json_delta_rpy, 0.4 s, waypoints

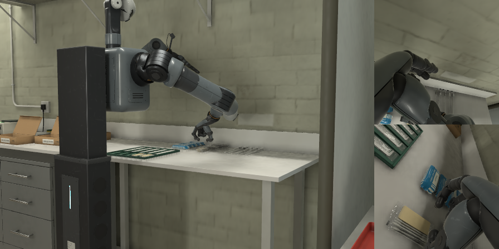R 613 -36 51, 20 7 -98, 4 100 8, 22, tips 17 20 107, 26 73 109, 6 44 75, -13 40 66. L 591 22 418, 7 -86 -51, -90 -28 35, 96, tips 17 13 122, 29 -106 123, 6 -107 125, -18 -107 121. Base. Camera -1078 -1301 308, 77 63 -8, 63 -78 0

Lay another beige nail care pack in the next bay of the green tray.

{"right": {"position": {"x": -9.8, "y": -3.3, "z": -39.7}, "rotation": {"roll": -4.7, "pitch": 13.6, "yaw": -2.6}, "thumb": {"thumb_x": -0.1, "thumb_y": 0.0, "thumb_z": 0.0}, "index": {"index_x": -0.2, "index_y": 0.1, "index_z": 0.0}, "middle": {"middle_x": 0.0, "middle_y": -0.5, "middle_z": -0.3}, "ring": {"ring_x": -0.1, "ring_y": 0.0, "ring_z": 0.1}}, "left": {"position": {"x": 0.4, "y": 0.3, "z": -0.2}}, "base": {"forward": 0.0, "left": -0.1, "turn_left": 0.0}}
